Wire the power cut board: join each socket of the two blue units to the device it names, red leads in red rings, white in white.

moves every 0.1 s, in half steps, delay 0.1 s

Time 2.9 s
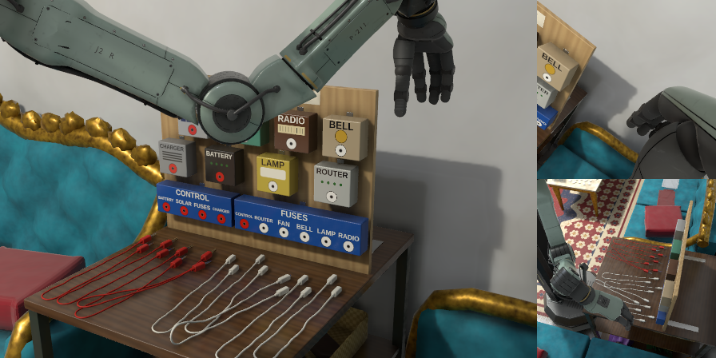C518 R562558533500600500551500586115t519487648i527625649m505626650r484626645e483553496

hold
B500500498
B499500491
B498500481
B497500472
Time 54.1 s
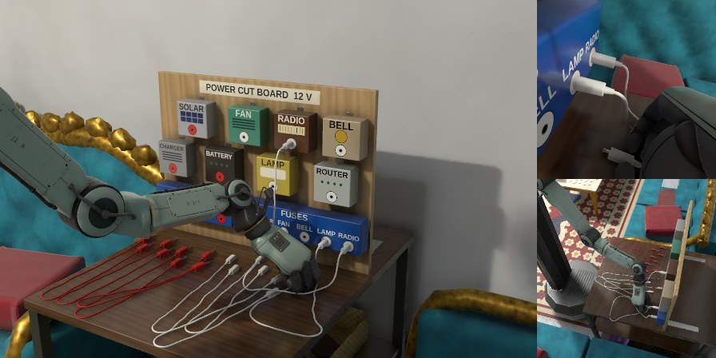C518 R516676589520592533575507434005t522539629i524573631m508552589r487548580e415606532

Ri500498500
Rt500504500i501495500
Rt500504500
Ri501495500
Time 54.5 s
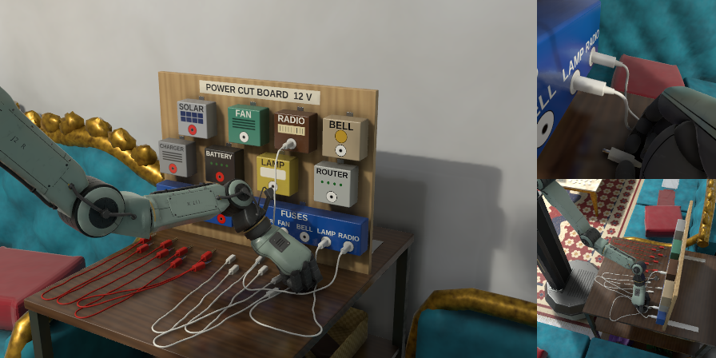C518 R516676589520592533575507434000t523542629i525570631m508552589r487548580e415606532

Rt500501499i500497499
Rt501509496i502490495m500500497r500501497
Rt502516492i503485491m500500496r500500496
Rt501511495i502489494
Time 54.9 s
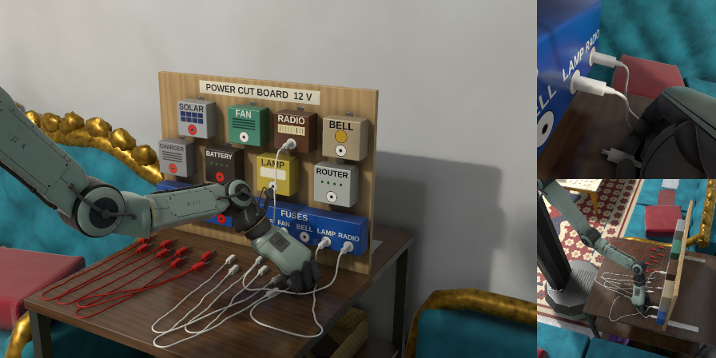C518 R516676589520592532575507434000t523543628i526568631m508552587r487549577e415606532

Rt500510496i500490495m500500496r500500497
Rm500500496r500500497
Ri501489494m500500496r500500497
Rm500500496r500501497
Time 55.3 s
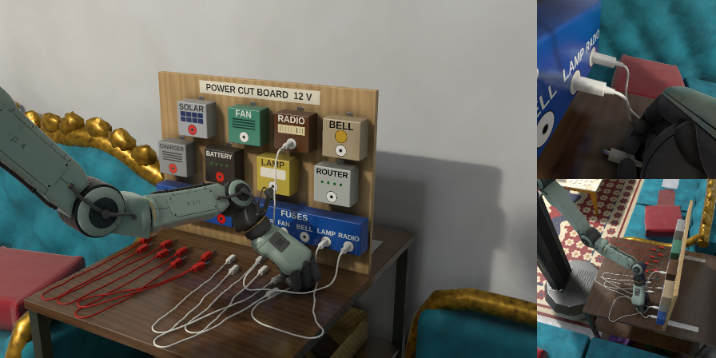C518 R516676589520592533575507434000t522543629i524569632m508553582r487548574e415606532

Rm500500496r500501497
hold
Rt502510495m500501497r500501497
hold
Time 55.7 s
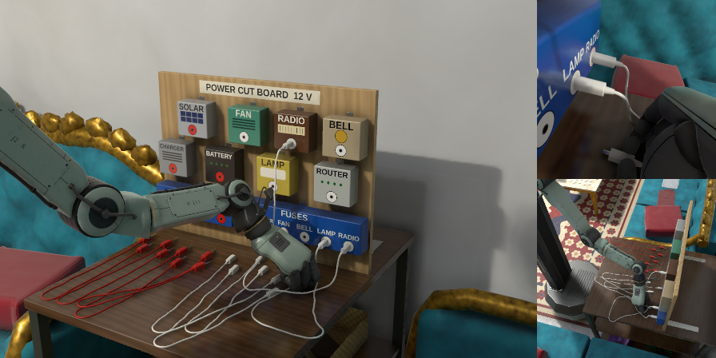C518 R516676589520592533575507434000t522543629i524569632m508553578r487550570e415606532

R500502500
Rm500501499r500501498
hold
Rr500501499
hold
Rt502512494i503487492
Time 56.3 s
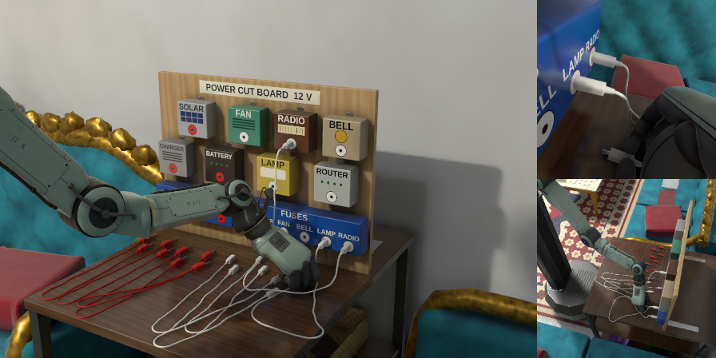C518 R516676589520592533575507434000t522543629i524569632m508554576r486551567e415606532

Rt502514493i503485491
Ri503486492m500500499
Rt501511494i502488493
Rt501510495i501489494
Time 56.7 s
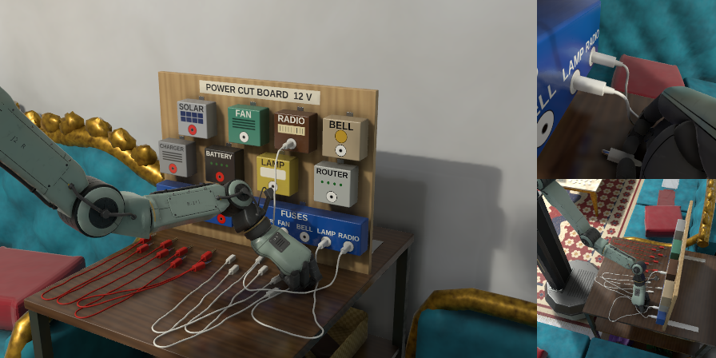C518 R516676589520592532575507434000t523544628i527569632m508554575r486551567e415606532

hold
hold
R498498501i502488493
R496484497i502489494
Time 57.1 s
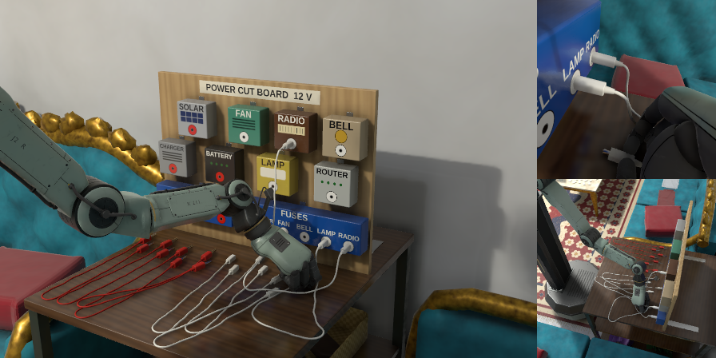C518 R516675589520592532575507434000t522543628i524569632m508554575r486551567e415606532

R495468494
R486452480499498498500
R476444467t502512495i503487493
R464458446498498496500t502514493i503485491
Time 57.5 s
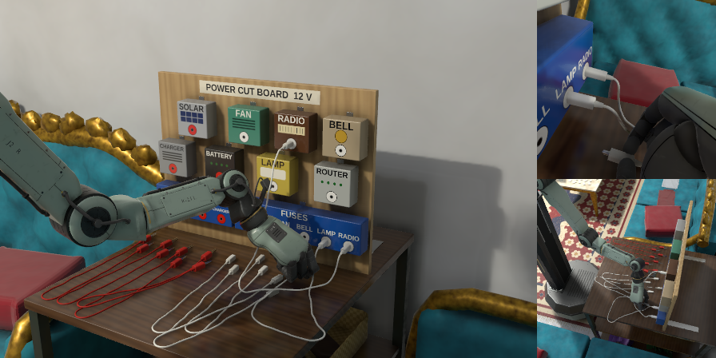C518 R512666585521592532575506434000t522543628i524569632m508554575r486551567e410611527

R455476428495498494500t502517491i503482489
R450482417495496494500t502519489i503480487
R449472420494494492500t503521488i504478485
R456450443494494492500
